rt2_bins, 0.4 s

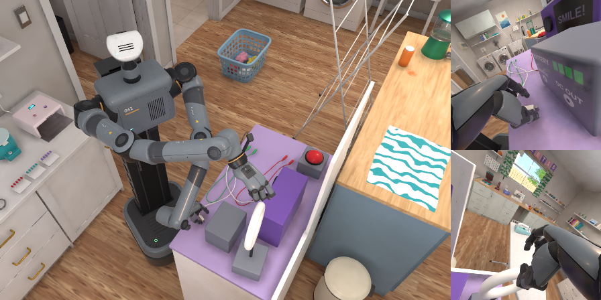R 736 130 1333, 22 11 -97, 97 6 23, 16, tips 17 24 108, 26 69 109, 6 44 75, -13 40 67. L 468 36 869, 16 27 -95, 43 -88 -18, 18, tips 27 -30 125, 27 -86 128, 6 -44 75, -13 -41 67. Base. Camera 1238 -350 2421, -52 35 -78, 55 83 1

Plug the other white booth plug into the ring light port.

0 128 128 128 128 128 128 213 128 128 128 128 128 128 128 128 128 128 128 128 128 128 128 128 128 128 172 116 118 127 128 131 127 128 128 128 128 128 128 128 128 128
